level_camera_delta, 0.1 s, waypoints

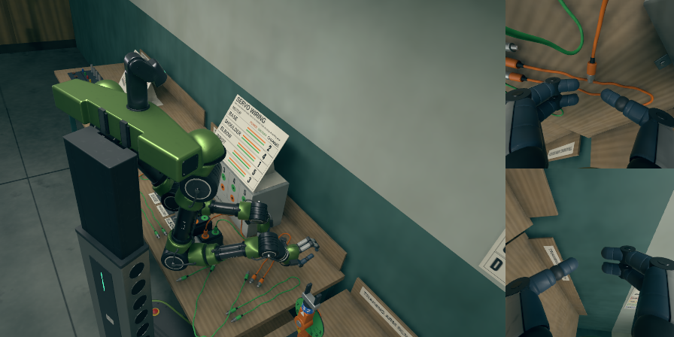R 371 1103 1001, 93 11 35, 10 -99 5, 30, tips 0 -24 129, 12 23 130, -12 23 130. L 201 1288 1198, 16 98 -10, 31 4 95, 28, tips 0 23 130, 12 -22 130, -12 -22 130. Base. Camera 1359, 7 59 81, 99 -11 0

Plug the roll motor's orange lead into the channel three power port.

R500500500t500500500i500501499m500500500 L501541500500499499499t500501499i500500500m500500500 B499500500
